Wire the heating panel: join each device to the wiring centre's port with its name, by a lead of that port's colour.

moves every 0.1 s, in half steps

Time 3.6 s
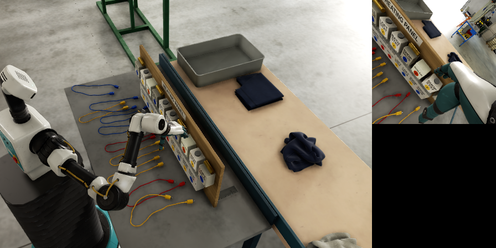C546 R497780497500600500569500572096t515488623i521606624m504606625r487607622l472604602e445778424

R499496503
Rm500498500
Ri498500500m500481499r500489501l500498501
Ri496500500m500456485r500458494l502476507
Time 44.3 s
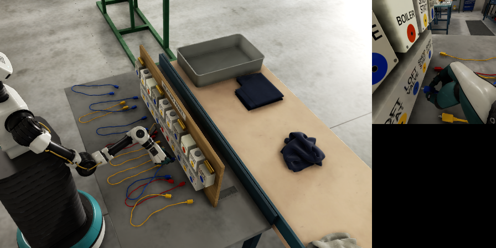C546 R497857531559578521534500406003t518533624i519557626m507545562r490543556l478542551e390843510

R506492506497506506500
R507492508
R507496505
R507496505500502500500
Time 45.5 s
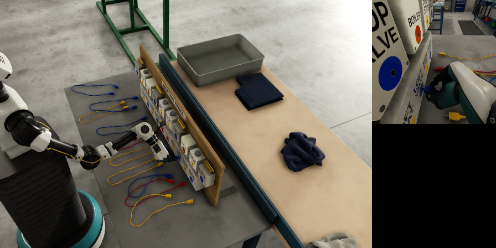C546 R500857533559579516527500404003t517533624i518557626m507545562r490543556l478542551e394838517

R508498514502516495500t506532485i504468482
R512498518502518495500t507533484
R516498516502514495500t505534484
R518496513t505533484
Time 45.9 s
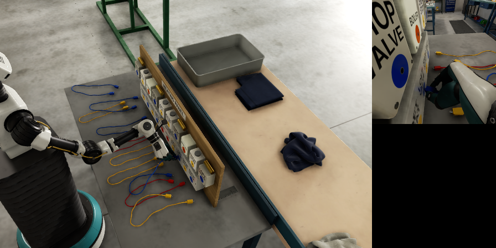C546 R501857535562578509516500401002t517534624i516558626m507545562r490543556l478542551e396835522

R518498513501502497500i507467482
R520498512t502531485i507466481
Rt500532485i507464481
R509502509502500499500
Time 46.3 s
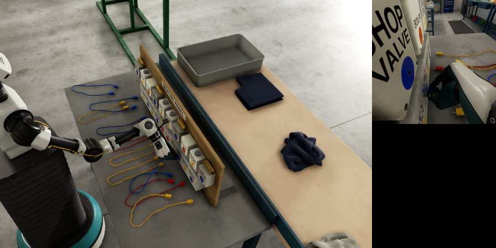C546 R503856535563577509515499401001t517536623i516559626m507545562r490543556l478542551e397833524

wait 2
Ri508461479
hold
R508506507
R507508505
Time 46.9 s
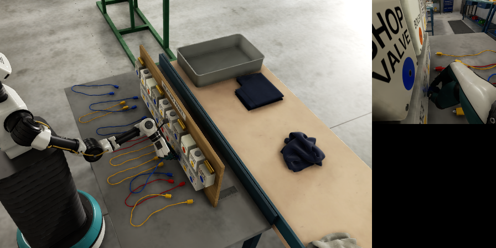C546 R503856535563577509514500401001t516537623i515560626m507545562r490543556l478542551e397833524

R509510504
R512510505
R516508507
R516508509
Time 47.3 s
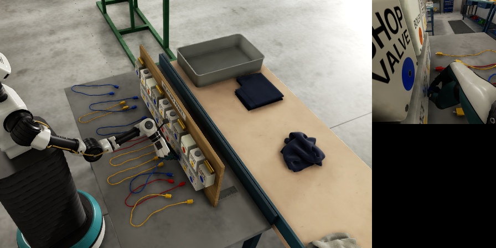C546 R503856535563577509514500401001t515537623i515560626m507545562r490543556l478542551e398832524

R516510509
hold
hold
hold
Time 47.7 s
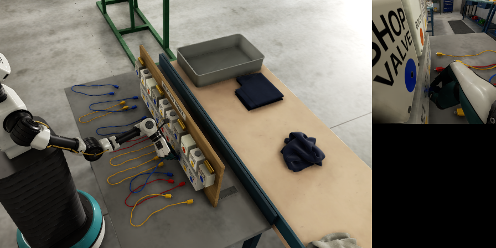C546 R503856535563577509514500401001t513537622i515560626m507545562r490543556l478542551e398832525

hold
hold
R507508505
R504506500
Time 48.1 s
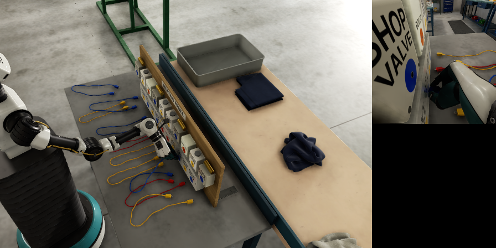C546 R503856535563577509514500401001t513537622i515560626m507545562r490543556l478542551e398832525

hold
hold
hold
R506504503
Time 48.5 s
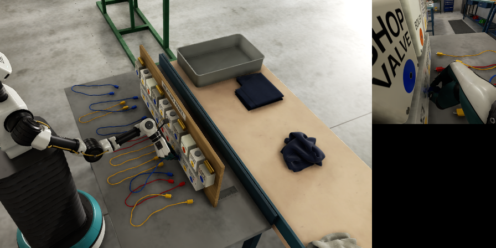C546 R503856535563577509515500401001t513537623i515560626m507545562r490543556l478542551e398833524

R505502502t505527488i507465482m500500501r500500501l500500501
R504498503t504513496i504481492m500499505r500498503l501498504
R500496500t502496501i500501498m500499509r500499505l501498506
R499496498t502490501i499508499m500499506r500498505l501498506
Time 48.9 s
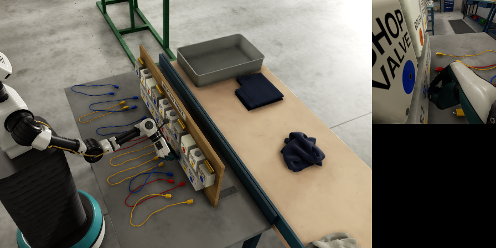C546 R503856535563577510515500401004t513533624i516561625m507544569r490542560l479540555e397833523

R497500495499492498500t503489501i498509499m500501504r500499505l500499505
R494502494499480498500t502490501i498508500m500500502l500499503
R492504493501472497500t503491501i499503500r500500502l500500502
R492502493501468497500t502494501i500500501m499500502r500500502
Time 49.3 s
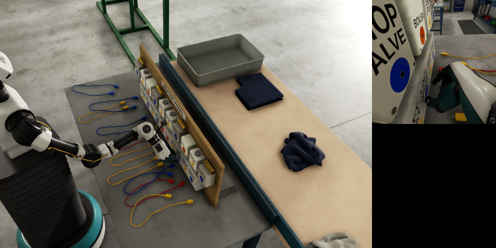C546 R503857534562577518528500404019t516523624i515569625m507544572r490541564l478539559e395837518

R489502492500474500500t501500500r500500502
R487498493500484500500t499503500i500499500m500500502
R488496495t499504500
hold
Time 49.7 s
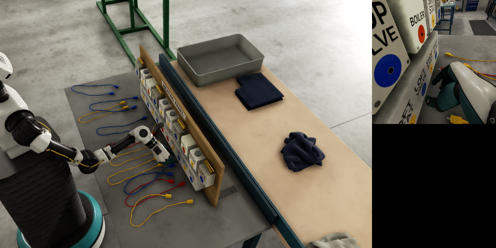C546 R501857533560576524537500407016t515525624i515568625m506544574r490541566l478539560e392841512

hold
hold
R480496493
R461496483
R439496472499496503500
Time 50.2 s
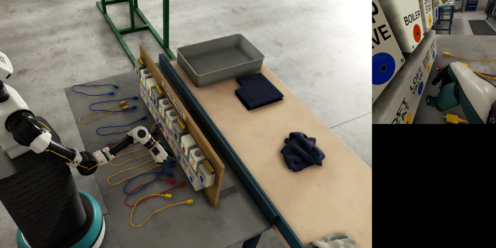C546 R498857532560576524537500407015t515526625i515568625m507544574r490541566l478539560e390843509

R433498466497492506500
R452502471494482510500
R481510483492472514500
R507518496492470511500
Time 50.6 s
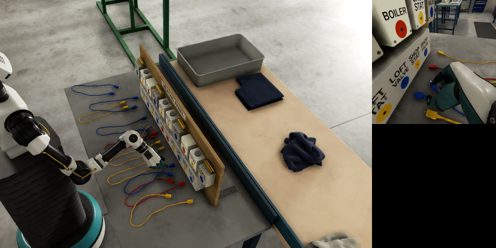C546 R489858526552581528547500412015t515526625i515568625m507544574r490541566l478539560e385847499

R514526504497472506500
R515524506499480503500
R510516506500486500500
R505506504
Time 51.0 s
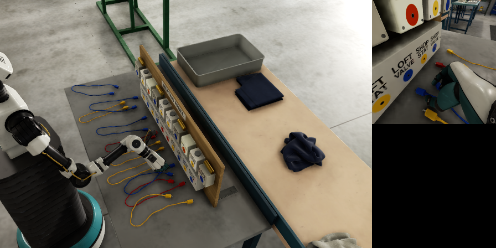C546 R491864527545583533560500420015t515526625i515568625m507544574r490541566l478539560e386846495

R498502501500496500500
hold
R497496499
hold
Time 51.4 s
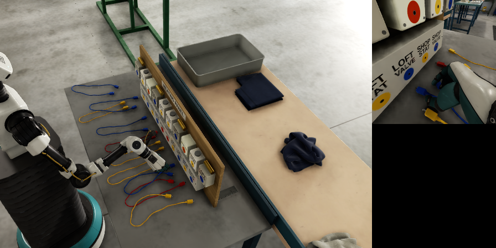C546 R492864527544583534561500421015t515526625i515568625m507544574r490541566l478539560e385846494

R505500504500504500500
R513506511500506500500
R521518518500508500500
R525528520500510500500
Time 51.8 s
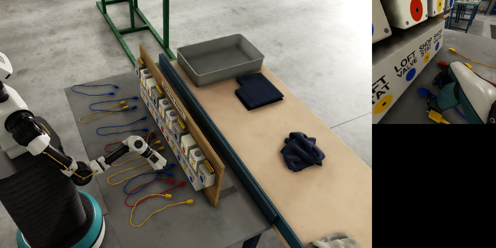C546 R494866529545583533559500419015t515526625i515568625m507544574r490541566l478539560e387845499

R519530517
R510520510
R502510504
hold
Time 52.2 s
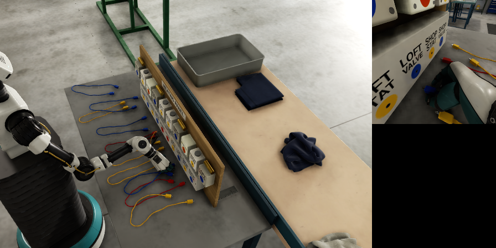C546 R497871531546583531556500417015t515526625i515568625m507544574r490541566l478539560e388845504

R497498499
Rt500505500i500495500
hold
Rt500505500i501495500
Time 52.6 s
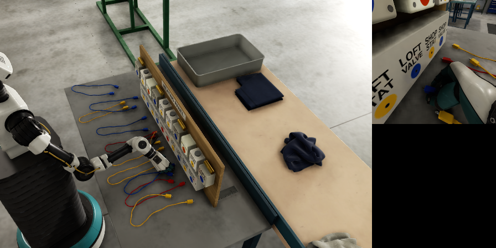C546 R497872531546583532556500417010t515529625i515565625m507544574r490541566l478539560e388845504

Rt500505500i501495500
Rt500505500i501495500
Rt499505500i500495500
Rt500504499i500496499
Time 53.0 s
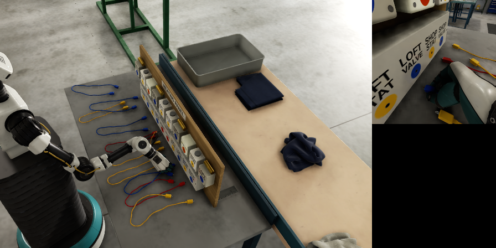C546 R497872531546583532556500417004t515533625i516561626m507544574r490541566l478539560e388845504

R497496499t501512496i502488496m500500498r500500498l500500498
Rt502520492i504481492m500500497r500500497l501500497
Rt502522491i504479491m500500497
Rt502523491i503478490m500500497r500500497l501501497
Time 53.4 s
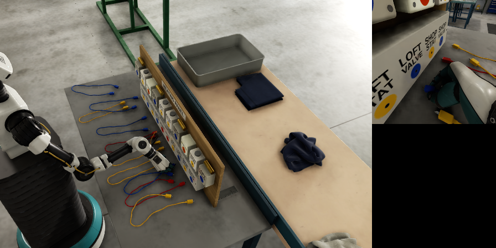C546 R497872531546583532556500417002t515535624i519559626m507544571r490540563l479539557e388845504

Ri501478490m500500497r500500497
Rt505521492m500500497l500500498
Rm500500497r500500497l500500498
hold
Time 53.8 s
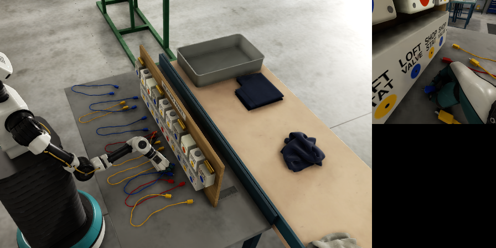C546 R497872531546583531556500417001t513535624i518559625m507544567r491540560l479540554e388845504

Rt507522492m500500497r500501497l500501498
R492492498
R480482493t507522491i502478491m500500497r499501498l500501498
R467466486499504498500
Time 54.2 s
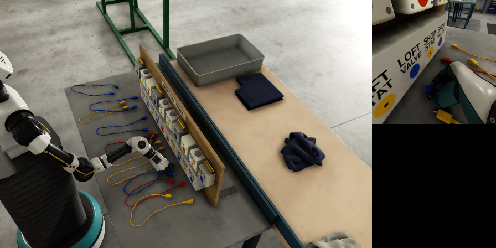C546 R496871531546583531556500417002t515535624i517559625m507544564r490541557l479541552e387845502

R458452482499510498500
R462444485500520500500t503522491i504478491m500501499r500502499
R474444489500528500500
R496454502500528500500
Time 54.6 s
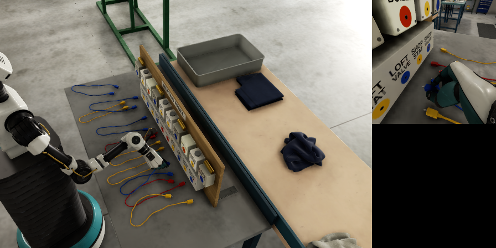C546 R490861527550583526546500411002t518535624i516560625m507545563r490543556l478541551e386846501

R521470513500520500500t501521492
R534486520500512500500
R532496517
R520498512
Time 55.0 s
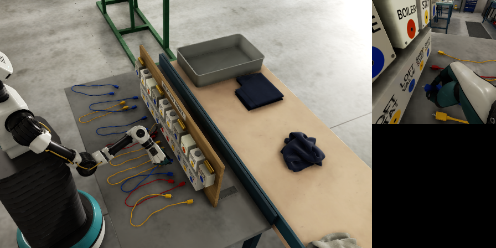C546 R495858530552583520537500407002t518535624i516560625m507545563r490543556l478541551e391842510

hold
hold
Rt500521492i504477490
hold
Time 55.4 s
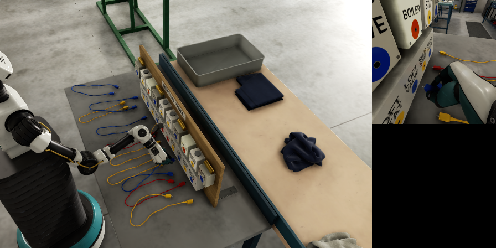C546 R496858530552583521537500407002t518535624i517560626m507545563r490543556l478541551e392841511

hold
hold
hold
hold
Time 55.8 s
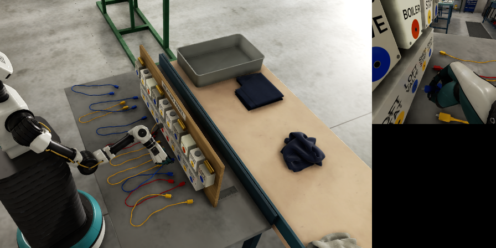C546 R496858530552583521537500407002t514536624i519559626m507545563r490543556l478541551e392841511

Rt506521492
R498496501502502499500
R499496503503506496500
R501496506502512492500
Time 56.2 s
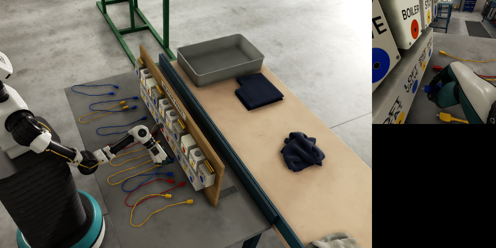C546 R496858531553582520535500406002t515535624i519559626m507545563r490543556l478541551e392841511

R502496508503518489500
R503496510502520487500
R502498508503518489500
R503498505502514492500t507521492
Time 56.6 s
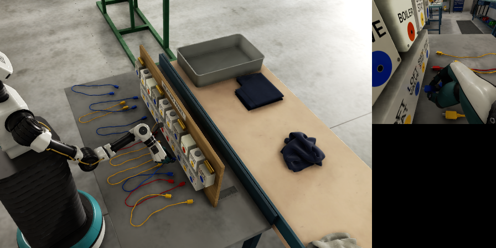C546 R498858532561578515524500403002t515535624i519559626m507545563r490543556l478541551e392840516

R506496506
R507494505
R507496505
R507496505500502500500
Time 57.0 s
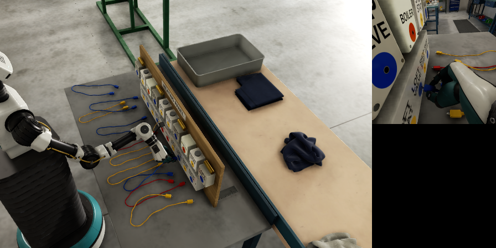C546 R500858533563577513521500402002t518535624i519559626m507545563r490543556l478541551e393839518

R506496506500504500500
R505494509500504500500
hold
hold
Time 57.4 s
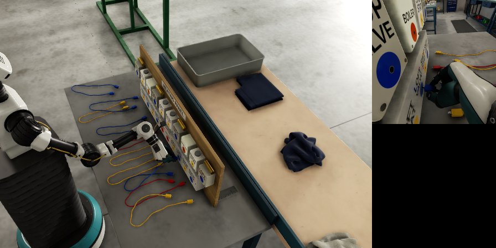C546 R500858533563577511518500402002t517535624i519560626m507545563r490543556l478541551e394837520

R505496504501500497500
hold
hold
R496498497500496500500
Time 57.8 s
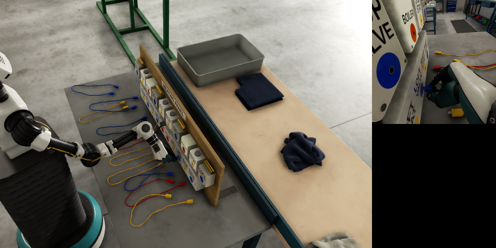C546 R500858533564576511517500402002t517535624i519560626m507545563r490543556l478541551e394837520

R490498494500494500500
R489498497500494500500
R492496502
R498494505
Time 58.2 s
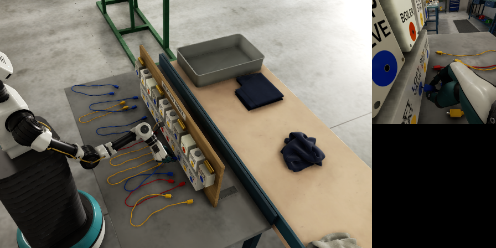C546 R499858533563577513521500402002t518535624i519559626m507545563r490543556l478541551e393839518

R503494505500502500500
R506496506500504500500
R507496508500504500500
hold
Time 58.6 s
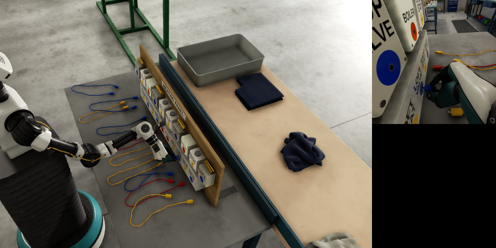C546 R500858534563577512518500402002t517535624i519559626m507545563r490543556l478541551e394838520

R505496504502502499500
hold
hold
R505496504
